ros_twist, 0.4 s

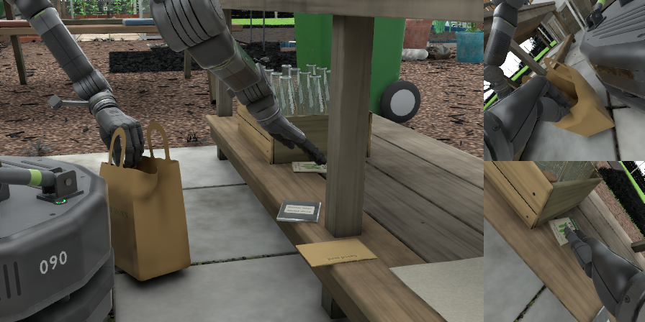R 595 -305 182, -8 4 -100, 88 -46 -9, 28, tips 56 104 74, 27 144 97, 4 151 105, -18 145 97, -40 123 85. L 379 -28 206, -12 -32 -94, 33 88 -34, 0, tips 13 -40 124, 21 -46 124, 5 -47 125, -12 -47 122, -27 -49 109. Camera -448 -853 550, 81 51 -28, 53 -85 -1

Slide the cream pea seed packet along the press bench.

right_twist: {linear: {x: 0.052, y: 0.005, z: 0.000}, angular: {x: -0.02, y: 0.00, z: 0.22}}
right_gripper: {position: 0.028}
right_thumb: {thumb_x: 0.000, thumb_y: 0.000, thumb_z: 0.000}
right_index: {index_x: 0.000, index_y: 0.000, index_z: 0.000}
right_middle: {middle_x: 0.000, middle_y: -0.002, middle_z: 0.003}
right_ring: {ring_x: 0.000, ring_y: 0.000, ring_z: 0.000}
right_little: {little_x: 0.000, little_y: 0.000, little_z: 0.000}
left_twist: {linear: {x: 0.000, y: 0.000, z: 0.000}, angular: {x: 0.00, y: 0.00, z: 0.00}}
left_gripper: {position: 0.000}
left_thumb: {thumb_x: 0.000, thumb_y: 0.000, thumb_z: 0.000}
left_index: {index_x: 0.000, index_y: 0.000, index_z: 0.000}
left_middle: {middle_x: 0.000, middle_y: 0.000, middle_z: 0.000}
left_ring: {ring_x: 0.000, ring_y: 0.000, ring_z: 0.000}
left_little: {little_x: 0.000, little_y: 0.000, little_z: 0.000}
